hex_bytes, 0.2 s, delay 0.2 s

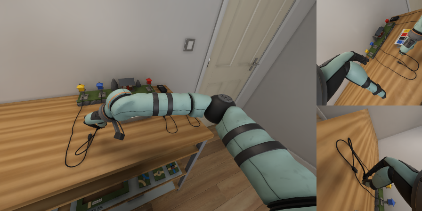R -216 330 288, -19 90 38, -98 -17 -10, 1, tips 13 30 104, 13 49 106, 6 38 53. L -348 97 163, 0 100 0, 10 0 -100, 81, tips 13 10 103, 18 -89 104, 3 -90 105. Base. Camera 408, 4 59 80, 100 -6 0

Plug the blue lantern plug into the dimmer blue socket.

7688057607CC937959FFF800800800800800800800800800800800800800800800000800800800800800800800800800800800800
